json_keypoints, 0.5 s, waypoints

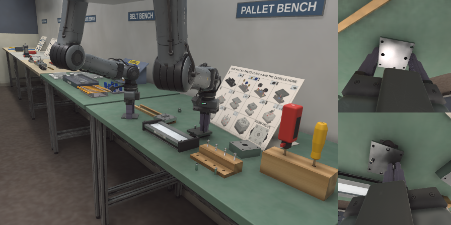R 403 -28 45, 0 0 -100, 50 -87 0, 6. L 272 367 14, 0 0 -100, -58 -81 0, 72. Base. Camera -308 -756 408, 56 77 -29, 81 -58 4
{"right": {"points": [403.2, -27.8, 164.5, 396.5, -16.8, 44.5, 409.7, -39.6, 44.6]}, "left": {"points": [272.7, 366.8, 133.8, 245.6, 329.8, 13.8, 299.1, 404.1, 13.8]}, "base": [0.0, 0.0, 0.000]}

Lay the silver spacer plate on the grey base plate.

{"right": {"points": [402.2, -27.8, 157.1, 397.1, -19.4, 37.0, 407.3, -37.1, 37.1]}, "left": {"points": [272.9, 366.6, 133.8, 248.8, 333.8, 13.8, 296.1, 399.6, 13.7]}, "base": [-0.1, 0.0, 0.000]}
